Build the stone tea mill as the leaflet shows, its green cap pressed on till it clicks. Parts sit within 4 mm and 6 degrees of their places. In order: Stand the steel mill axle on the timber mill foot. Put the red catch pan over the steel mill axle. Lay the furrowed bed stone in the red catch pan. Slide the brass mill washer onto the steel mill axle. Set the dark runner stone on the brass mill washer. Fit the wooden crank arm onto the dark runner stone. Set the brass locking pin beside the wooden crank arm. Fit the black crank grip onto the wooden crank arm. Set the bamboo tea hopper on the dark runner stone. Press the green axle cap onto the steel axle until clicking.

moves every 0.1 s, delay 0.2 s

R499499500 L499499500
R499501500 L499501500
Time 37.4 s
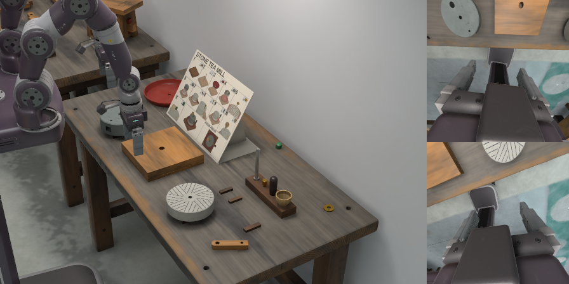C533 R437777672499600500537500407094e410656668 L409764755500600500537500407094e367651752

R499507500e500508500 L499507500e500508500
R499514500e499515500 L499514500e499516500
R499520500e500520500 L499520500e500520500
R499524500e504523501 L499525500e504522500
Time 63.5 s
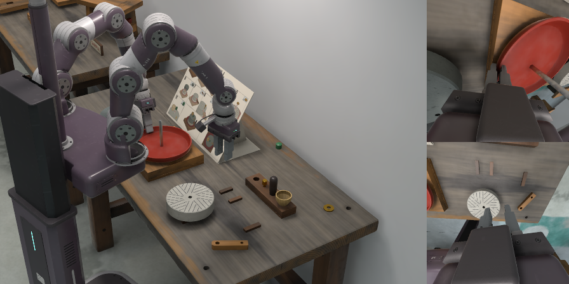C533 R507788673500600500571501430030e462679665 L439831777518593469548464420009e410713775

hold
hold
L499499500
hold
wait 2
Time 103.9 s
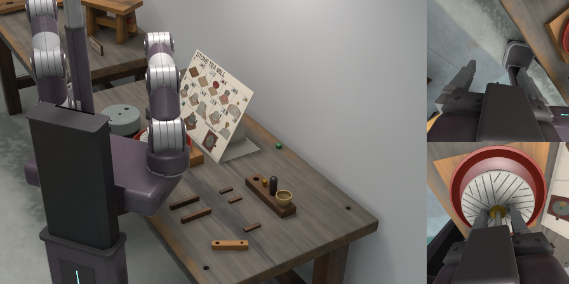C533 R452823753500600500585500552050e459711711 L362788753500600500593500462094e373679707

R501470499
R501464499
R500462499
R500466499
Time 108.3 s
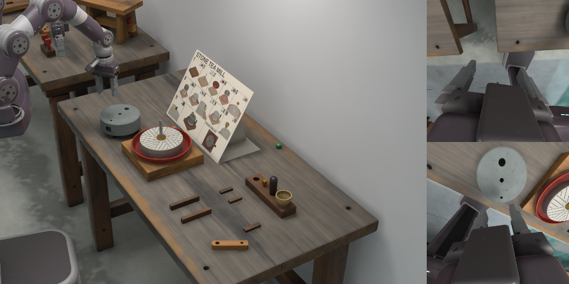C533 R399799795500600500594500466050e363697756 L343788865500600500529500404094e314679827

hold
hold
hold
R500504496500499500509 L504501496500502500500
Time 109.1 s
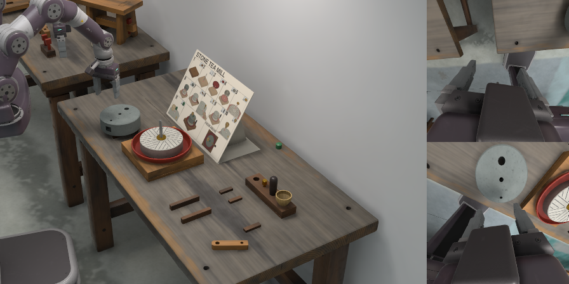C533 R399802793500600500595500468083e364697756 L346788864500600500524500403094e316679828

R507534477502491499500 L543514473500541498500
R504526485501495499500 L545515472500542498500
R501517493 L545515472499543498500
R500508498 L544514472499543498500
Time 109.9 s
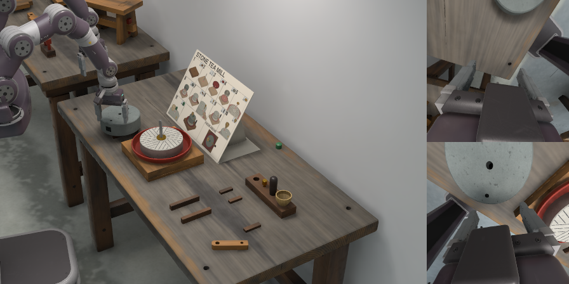C533 R403821781501600504599500484094e373706754 L383801842501600498420500440094e341690825

L544519473499541499500
L539523476499530499500
L530526481499517499500
L518522489
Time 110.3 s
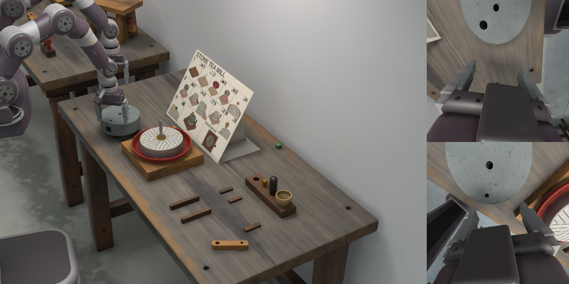C533 R403821781501600505599500484094e372706754 L403809830499600496400499501094e356702821

L507516495499502498500
L501508498
L499502500500500499500
hold
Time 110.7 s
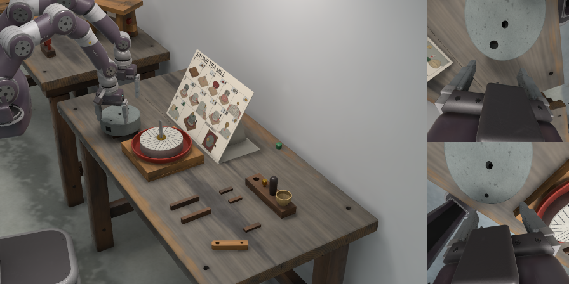C533 R404821781501600505599500484094e372706754 L412819825498600495401499516094e364712819

hold
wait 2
L499498499
L500498498
hold
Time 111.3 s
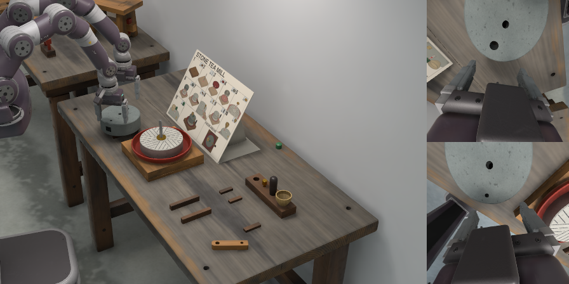C533 R403821781501600505599500484094e372706754 L412819825499600495401500516094e364713819

hold
hold
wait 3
R499505501 L499505499
R499512502 L499512499
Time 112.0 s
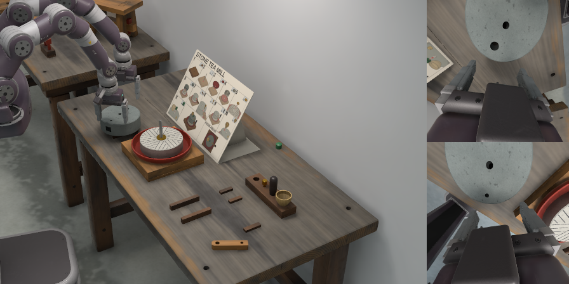C533 R403821781501600505599500484094e372706754 L412819825499600495401500516094e364713819

R500518502 L499519499
R500521502 L500521499
R500518502 L499518498
R499512502 L498513497
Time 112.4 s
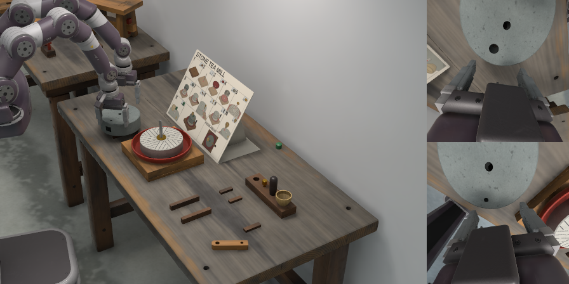C533 R404827782501600504599500484094e374710756 L412826825499600495401500516094e366716819

R499506501501500499500 L498507498
hold
hold
hold
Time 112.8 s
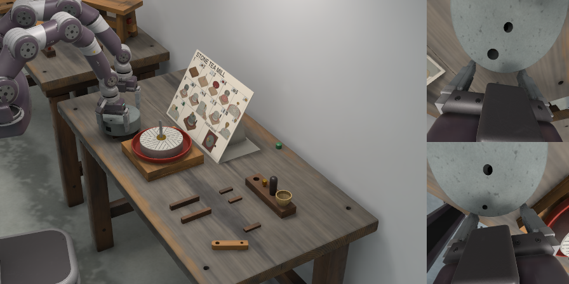C533 R404832783501600505599500484094e376715758 L412831824499600495401500516094e367721819

R499499500 L500499499
R499499502 L499499497
R500499505 L498499494
R501499506 L498499493
R501499508 L497499492500499500500
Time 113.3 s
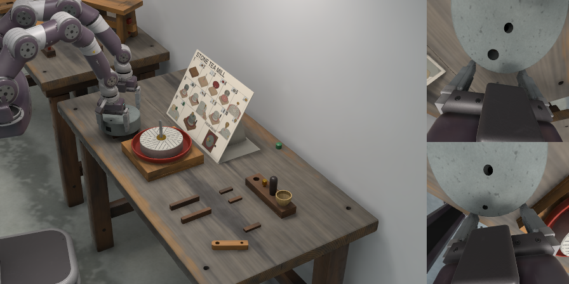C533 R404832784501600505599500484094e376715758 L412831823499600495401500516094e367721818

R502499509 L497499490
R502499510
L496500489
hold
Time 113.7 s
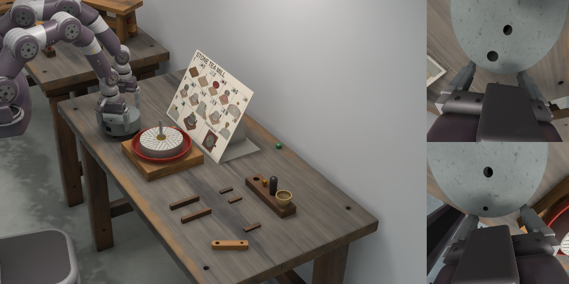C533 R404832784501600502598500483094e376715759 L412831823500600498401500517094e367720817

R502499511
L496499489
R502496511 L496496489
R503491511504497499500 L496492489
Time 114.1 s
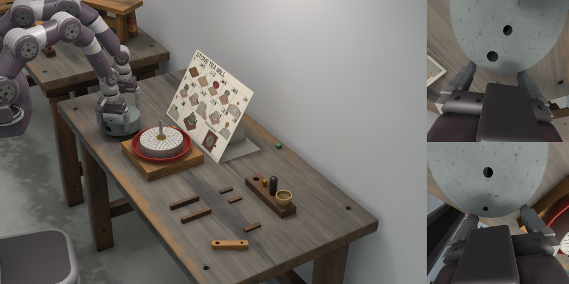C533 R404832784501600502598500482094e376715759 L412831823500600499401500517094e367720817

R505483510505494499500 L494483489496495501500
R508472511505491499500 L493473490496492500500
R510463511505488498500 L491466490496488500500
R511461511505485498500 L490463489496486500500
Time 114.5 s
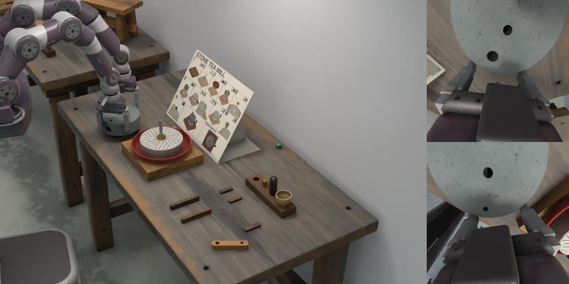C533 R404831784499600501599501485094e375714758 L411829823499600499401500514094e366718816

R513460512505483498500 L490463489496484500500
R513461513505483498500 L490464489495484499500
R512461514505484498500 L492464489495485499500
R511460514505485499500 L492463488496485499500
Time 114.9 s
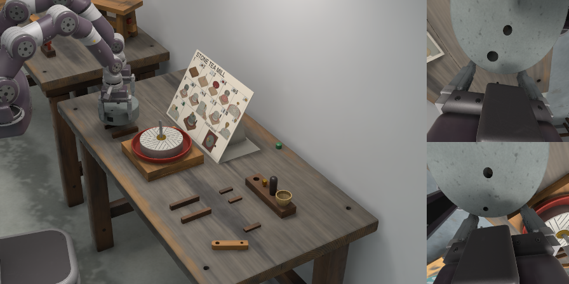C533 R408818783498600501600501506094e374707755 L407816823500600499400500493094e360707816

R510460514505485499500 L493462487496486499500
R509460514505485499500 L493462486496486498500
R507463514506486499500 L494465486496487498500
R506466514506488500500 L495469486495489498500
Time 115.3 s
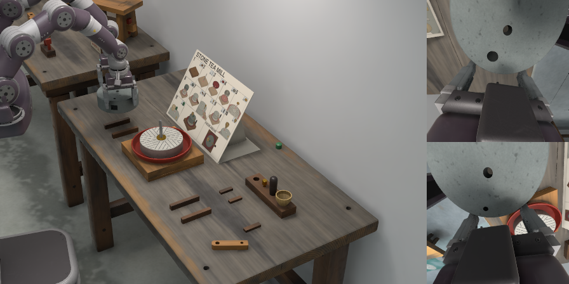C533 R413805784498600500595502530094e372701752 L402803822500600499405500470094e352697815

R504472514505491500500 L498475487495492497500
R501479513505495500500 L500481488496496497500
hold
L504491489
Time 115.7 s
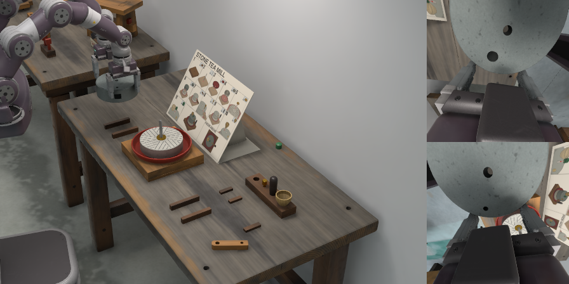C533 R416794786498600500588502548094e371698751 L399792821500600499413500451094e345690814

hold
L503493489496502497500
L503493490
hold
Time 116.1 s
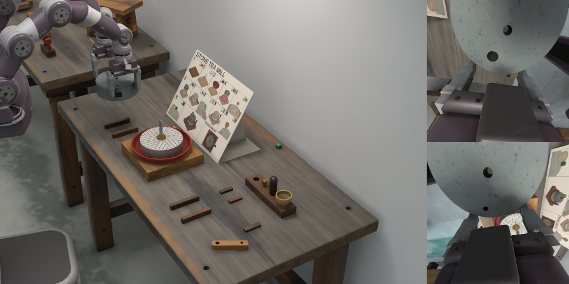C533 R417793786498600500587501550094e370698750 L399791821500600499414500449094e344689813

hold
B501495502
B503487506
B504479511
B506471515
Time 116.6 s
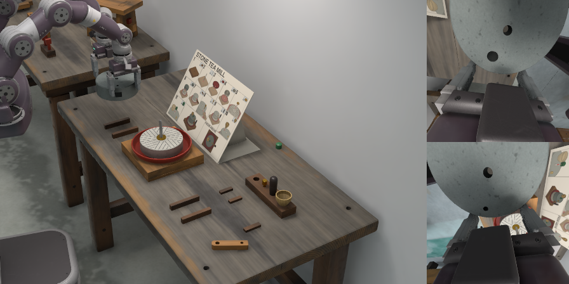C533 R417792786498600500586501550094e371698750 L399791820500600499414500449094e345689813

L505492486 B508462518
R497490509 B510455521
B511449525
B512443528
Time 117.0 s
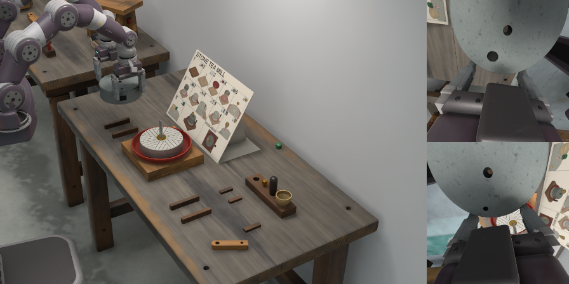C533 R423792779498600500584501555094e377698742 L403791812500600499417500445094e348689803

B514440530
B515436531
B515434533
B515435532
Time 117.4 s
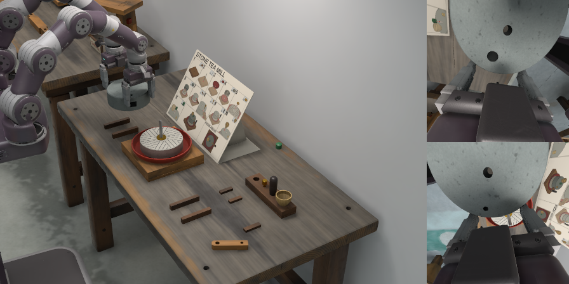C533 R433792767499600500579501562094e391698727 L411791799500600499422500438094e357689786

B515435532
B515435532
B514438531
B513441529
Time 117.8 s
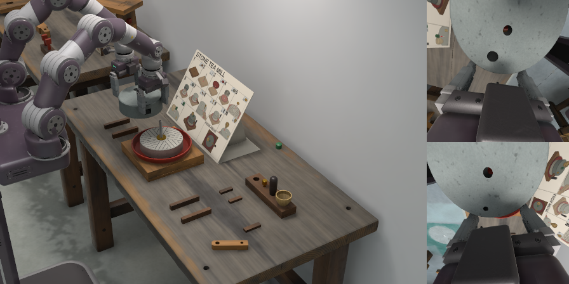C533 R448792755498600500572501569094e409698711 L422791784500600499429500430094e369689766

B511447526
B510453523
B509460520
B507468516
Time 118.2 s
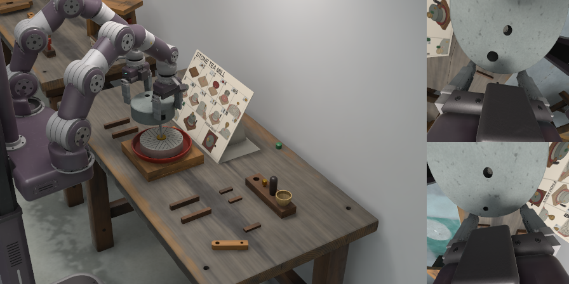C533 R461792745498600500566501575094e426698698 L432791772500600500435500424094e381689749

B505476512
B503484508
B501493503
hold
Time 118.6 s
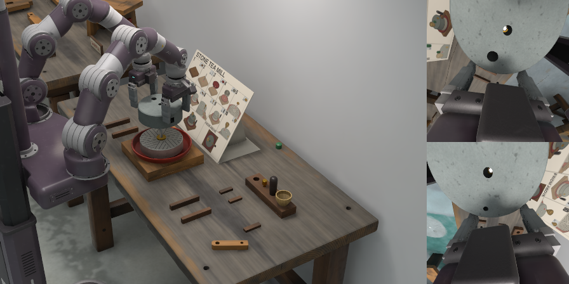C533 R467792741498600499562501578094e436698692 L438791766500600500438500421094e389689740

hold
hold
L508493492
hold
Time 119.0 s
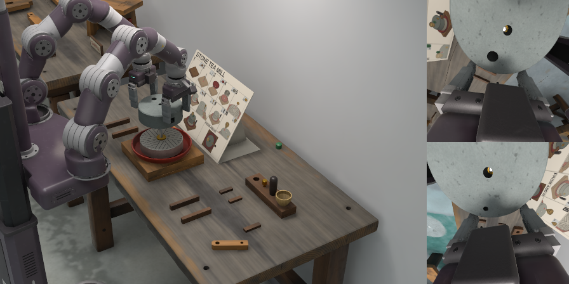C533 R467792741499600499562501578094e438698691 L438791766500600499439500421094e390689739

hold
hold
hold
hold
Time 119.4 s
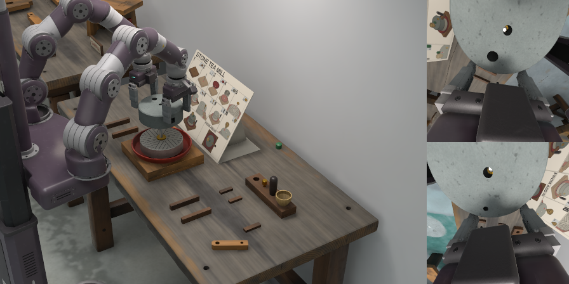C533 R468792741498600499562501578094e438698691 L438791766500600499439500421094e390689739

hold
hold
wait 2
R490494508505503502500 L507496493497504496500
R489496508505504502500 L506498493498505496500
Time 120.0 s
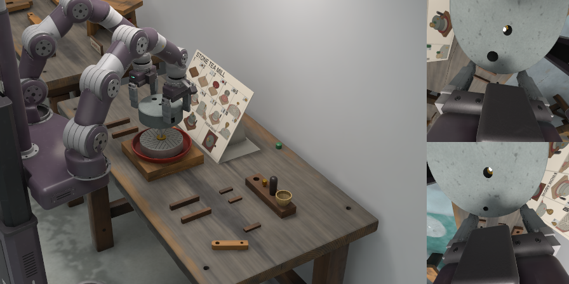C533 R467792741498600499562501578094e438698691 L438791766500600499439500421094e390689739

R490497508505504503500 L507499493498505496500
R492497508 L508499492
R493497509 L508499491
R493497509 L507499491
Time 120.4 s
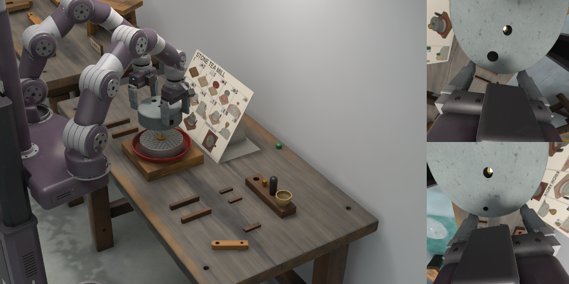C533 R466795740499600500565501576094e437698691 L438793767500600500436500423094e391690740

R493497509 L507499491
R493497509 L507500491
R493500509 L507503492
R493505509 L507507492
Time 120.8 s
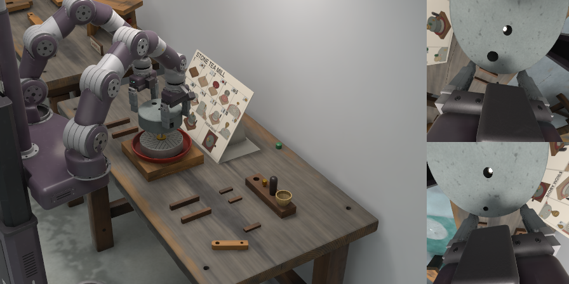C533 R467798740499600500564501576094e438699692 L438796767500600500436500423094e392692741

R493510509 L508512492
R494513509 L508515492
R494512509 L508514492
R494508510 L508510492
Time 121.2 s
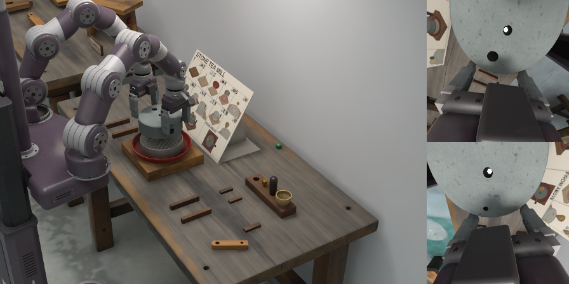C533 R466805740499600500565501576094e439702694 L438803767500600500436500423094e395695742

R493504510 L507505492
R493499509 L507501492
R493498509 L507500491
R494498509 L508500492
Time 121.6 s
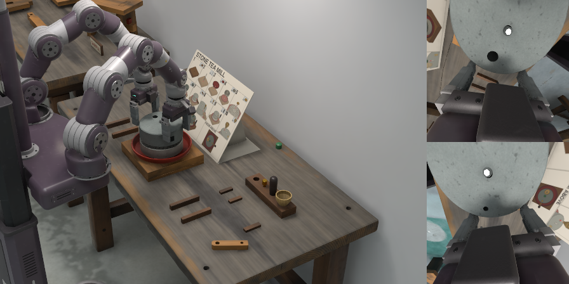C533 R467812741499600500565501576094e441707696 L438810767500600500436500423094e398699744

R494497510 L508499492
R494496510 L508498492
L508497492
R494496510
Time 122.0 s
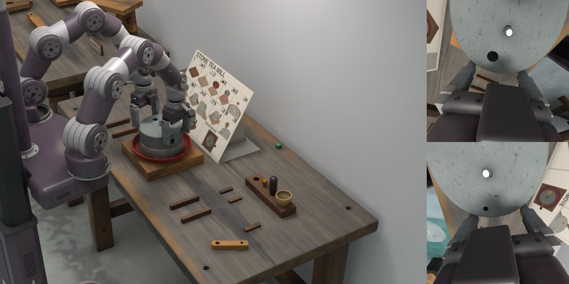C533 R467814740499600500564501576094e441709697 L438813767500600500436500423094e399701745

L508497492
hold
R494495509 L507497493
R496495507504502502500 L505497495
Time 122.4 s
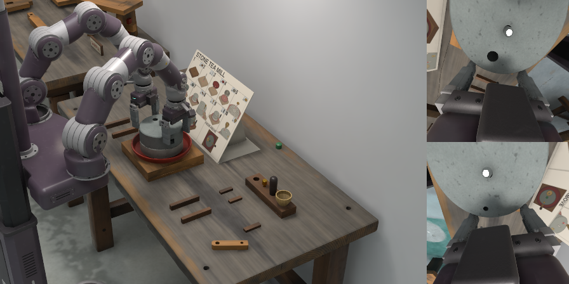C533 R467814741498600500564501577094e442709697 L438813767500600499436500423094e400701745

R499495504 L502497498
R502495501 L498497500
R505495498 L496497502
L496498503499501498500
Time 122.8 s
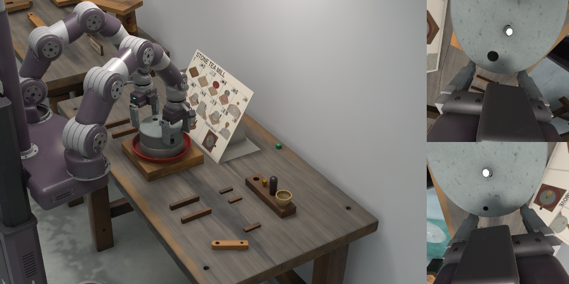C533 R467814741498600501565500576094e442709697 L438813767502600498435500424094e399701745

hold
hold
hold
hold
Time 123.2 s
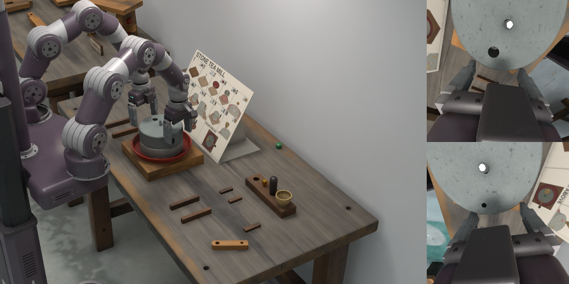C533 R468813740497600503566500575094e443708696 L437812768504600497435500424094e398700746

hold
hold
hold
R499499499
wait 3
R499492499 L500492499
R500483498 L499484499
R501475493 L493476500500499500500
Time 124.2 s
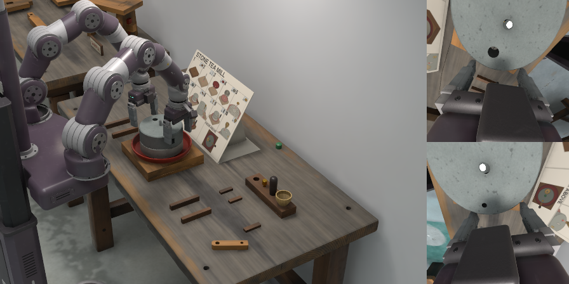C533 R468813740497600503566500575094e443708696 L437812768504600497434500424094e398700746

R504471486500503500493 L485470503500495500500
R510476471500514500500 L470472508500483501500
R517485456500527500491 L455477513501472501500
R521495447499536500500 L446483516501465502500
